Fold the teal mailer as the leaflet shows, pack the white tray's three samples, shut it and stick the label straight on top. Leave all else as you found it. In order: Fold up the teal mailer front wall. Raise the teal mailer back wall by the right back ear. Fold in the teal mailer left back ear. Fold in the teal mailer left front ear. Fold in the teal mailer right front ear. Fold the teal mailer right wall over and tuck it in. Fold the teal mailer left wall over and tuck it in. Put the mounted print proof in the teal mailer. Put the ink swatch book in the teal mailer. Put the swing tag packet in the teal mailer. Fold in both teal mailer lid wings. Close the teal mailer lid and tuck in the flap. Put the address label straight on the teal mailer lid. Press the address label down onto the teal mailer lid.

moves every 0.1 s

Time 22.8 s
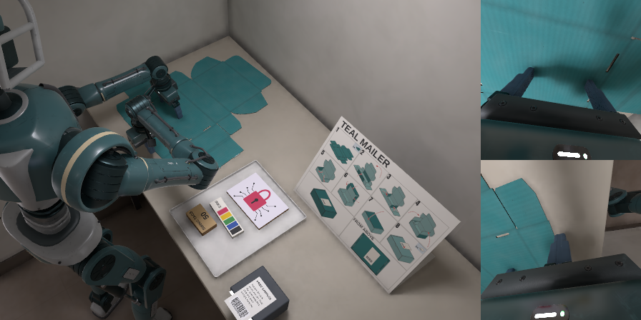C554 R416801478500600501421501438000e465745422 L426806534507600506435500576100e360749489

R502523502499500500500
R502519503
R501511502
hold
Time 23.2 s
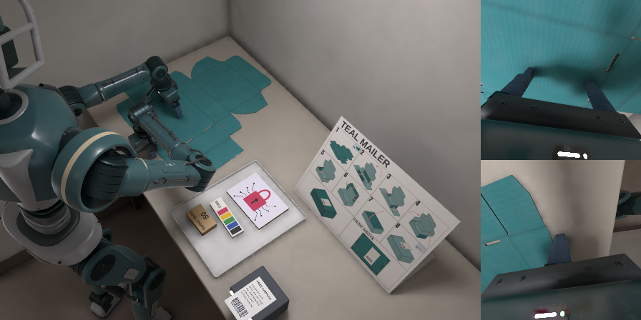C554 R416807479500600501421500438000e463747421 L426806534507600506435500576100e360749489

hold
R505504505
R509502509
R510502510
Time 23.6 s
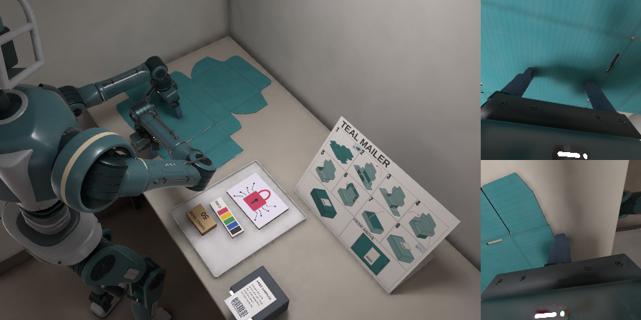C554 R418807480500600500422500438000e463746422 L426806534508599507435500576100e360749489

R507502507
hold
hold
R506500505503501501500
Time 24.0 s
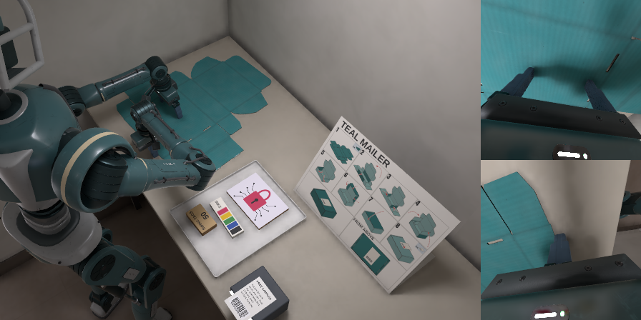C554 R418807480499600500422499438000e463746422 L426806534508599507435500576100e360749489

R506499505506501503500
R505499505511500505500
R504499505514499505500
R505499505515496499500
